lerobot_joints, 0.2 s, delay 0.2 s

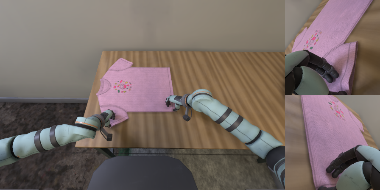R joints 21 42 -37 106 59 -62 18, 430 -155 13, 2 2 -100, 72 69 3, 27, tips 13 20 104, 18 59 105, 3 60 105. L joints 23 52 -60 126 28 -78 86, 348 156 13, 2 -1 -100, -97 25 -2, 26, tips 13 -21 104, 18 -58 105, 3 -60 105. Torso joints 299. Base. Head 0 52. Camera 101 0 616, 56 0 -83, 0 -100 0
{"right_j1.pos": 21.1, "right_j2.pos": 42.0, "right_j3.pos": -37.2, "right_j4.pos": 106.3, "right_j5.pos": 59.4, "right_j6.pos": -62.2, "right_j7.pos": 18.0, "right_grip.pos": 33, "right_thumb_x.pos": 12.7, "right_thumb_y.pos": 19.9, "right_thumb_z.pos": 103.9, "right_index_x.pos": 17.7, "right_index_y.pos": 58.5, "right_index_z.pos": 104.9, "right_middle_x.pos": 3.4, "right_middle_y.pos": 59.6, "right_middle_z.pos": 104.8, "left_j1.pos": 22.9, "left_j2.pos": 52.4, "left_j3.pos": -60.1, "left_j4.pos": 126.2, "left_j5.pos": 28.4, "left_j6.pos": -77.7, "left_j7.pos": 86.4, "left_grip.pos": 32, "left_thumb_x.pos": 12.8, "left_thumb_y.pos": -20.6, "left_thumb_z.pos": 103.9, "left_index_x.pos": 17.7, "left_index_y.pos": -58.5, "left_index_z.pos": 105.0, "left_middle_x.pos": 3.5, "left_middle_y.pos": -59.9, "left_middle_z.pos": 104.7, "t1.pos": 298.6, "forward.pos": 0.0, "left.pos": 0.0, "turn_left.pos": 0.0, "pan.pos": 0.0, "tilt.pos": 51.9}

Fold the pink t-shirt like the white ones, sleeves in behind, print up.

{"right_j1.pos": 21.5, "right_j2.pos": 41.3, "right_j3.pos": -37.5, "right_j4.pos": 105.5, "right_j5.pos": 59.0, "right_j6.pos": -62.0, "right_j7.pos": 17.8, "right_grip.pos": 0, "right_thumb_x.pos": 15.2, "right_thumb_y.pos": 45.9, "right_thumb_z.pos": 95.2, "right_index_x.pos": 16.7, "right_index_y.pos": 41.8, "right_index_z.pos": 99.6, "right_middle_x.pos": 3.4, "right_middle_y.pos": 48.0, "right_middle_z.pos": 102.2, "left_j1.pos": 23.3, "left_j2.pos": 51.9, "left_j3.pos": -60.1, "left_j4.pos": 125.5, "left_j5.pos": 28.6, "left_j6.pos": -77.6, "left_j7.pos": 86.1, "left_grip.pos": 0, "left_thumb_x.pos": 14.8, "left_thumb_y.pos": -45.9, "left_thumb_z.pos": 95.6, "left_index_x.pos": 16.8, "left_index_y.pos": -40.8, "left_index_z.pos": 99.7, "left_middle_x.pos": 3.5, "left_middle_y.pos": -49.8, "left_middle_z.pos": 102.2, "t1.pos": 298.4, "forward.pos": 0.0, "left.pos": 0.1, "turn_left.pos": 0.0, "pan.pos": -0.1, "tilt.pos": 51.9}
